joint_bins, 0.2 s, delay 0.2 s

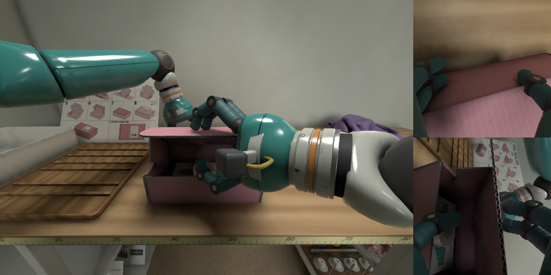R joints 25 35 -39 133 10 -40 38, 418 15 143, 67 72 -19, 28 -1 96, 45, tips 0 -32 130, 12 30 132, -12 29 130. L joints 76 25 -42 58 73 -89 122, 582 45 55, -3 -31 -95, -11 -94 31, 90, tips 0 54 145, 12 -53 146, -12 -53 146. Torso joints 472. Base. Head 0 22. Camera 201 0 242, 93 0 -37, 0 -100 0

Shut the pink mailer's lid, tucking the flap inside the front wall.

134 132 129 126 136 129 129 119 128 124 132 128 131 131 128 133 133 128 128 128 128 128 128 128 183 128 128 128 128 128 128 128 128 129 128 128 128 128 128 128
